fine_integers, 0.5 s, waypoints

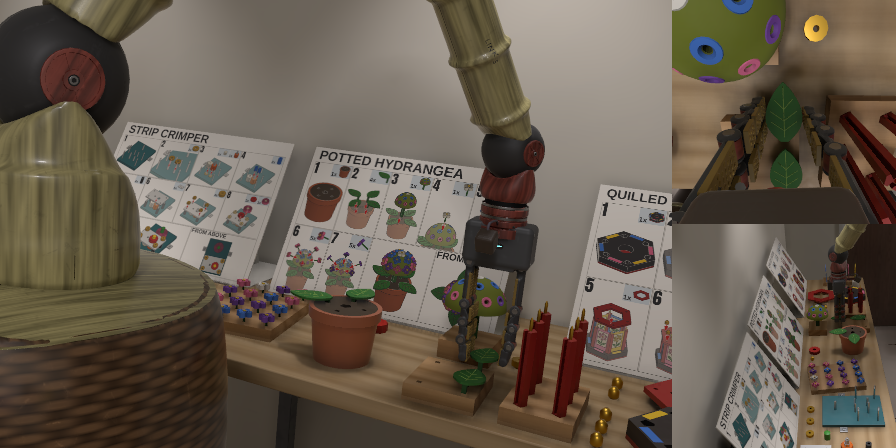R 610 -103 52, -1 0 -100, 42 -91 -1, 39. Base. Camera -255 -707 412, 67 72 -19, 74 -66 8
60987,-10329,5217,-30655,-6688,117,3947,0,0,0

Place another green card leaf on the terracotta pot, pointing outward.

60688,-10043,9284,-31429,-1495,86,3907,24,4,-5
